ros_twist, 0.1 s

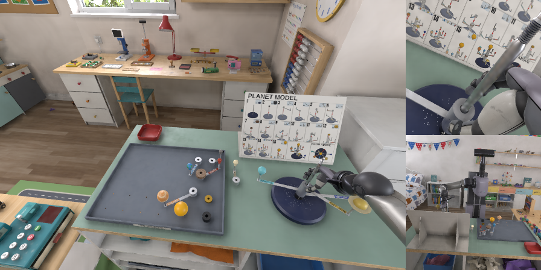R 435 -419 911, 18 33 -93, 87 -50 -1, 39, tips 13 13 104, 20 65 105, 5 65 105, -8 34 55. Base. Head -8 41. Camera 134 -15 1438, 75 -10 -65, -14 -99 0

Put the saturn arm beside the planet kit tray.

twist: {linear: {x: 0.003, y: -0.003, z: -0.007}, angular: {x: 0.00, y: 0.00, z: 0.00}}
gripper: {position: 0.040}
thumb: {thumb_x: 0.000, thumb_y: 0.000, thumb_z: 0.000}
index: {index_x: 0.000, index_y: 0.000, index_z: 0.000}
middle: {middle_x: 0.000, middle_y: 0.000, middle_z: 0.000}
ring: {ring_x: 0.000, ring_y: 0.000, ring_z: 0.000}
cmd_vel: {linear: {x: 0.000, y: 0.000}, angular: {z: 0.00}}
head: {pan: 0.00, tilt: 0.00}
